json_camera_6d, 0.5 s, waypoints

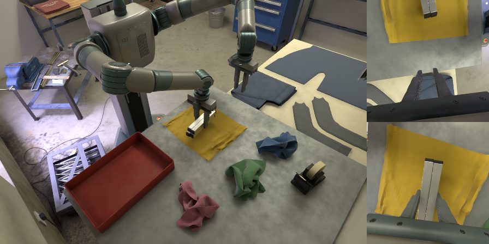R 88 5 1140, 5 68 73, 76 45 -47, 41. L 287 -174 1192, 5 68 73, -71 -49 51, 32. Base. Camera 887, -5 -68 -73
{"right": {"position": [0.088, 0.005, 1.140], "rotation": [0.645, -0.580, 0.498, 0.763, 0.446, -0.468], "gripper": 0.041}, "left": {"position": [0.287, -0.174, 1.192], "rotation": [-0.707, 0.544, -0.452, -0.705, -0.493, 0.509], "gripper": 0.032}, "base": [0.000, 0.000, 0.000]}

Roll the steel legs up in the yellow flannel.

{"right": {"position": [0.108, 0.013, 1.163], "rotation": [0.732, -0.519, 0.442, 0.680, 0.507, -0.530], "gripper": 0.001}, "left": {"position": [0.287, -0.174, 1.192], "rotation": [-0.707, 0.544, -0.452, -0.705, -0.493, 0.509], "gripper": 0.032}, "base": [0.000, 0.000, 0.000]}
